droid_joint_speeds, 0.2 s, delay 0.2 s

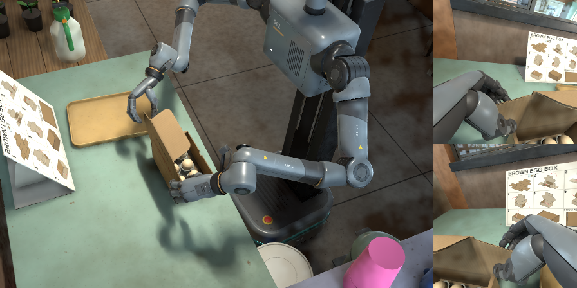R joints 37 69 -58 118 28 -31 106, 597 -100 946, 13 69 -71, 99 -17 1, 30, tips 17 24 124, 26 70 124, 6 70 124, -15 70 121. L joints 14 48 -13 110 66 -52 44, 610 190 947, 3 -72 -69, -100 -3 0, 29, tips 17 -24 124, 26 -70 125, 6 -70 124, -15 -70 121. Torso joints 644. Base. Camera 962 914 2080, -35 -54 -76, -87 49 4

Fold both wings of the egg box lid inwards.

[0.00, 0.00, 0.00, 0.00, 0.00, 0.00, 0.00, 0.83, 0.000, 0.011, 0.000, -0.002, -0.018, 0.000, 0.000, -0.017, 0.000, 0.002, -0.023, 0.000, 0.00, 0.00, 0.00, 0.01, 0.00, 0.00, 0.00, 0.88, 0.000, -0.022, 0.000, -0.002, 0.024, 0.000, 0.000, 0.023, 0.000, 0.002, 0.023, 0.000, 0.000, 0.000, 0.000, 0.00]
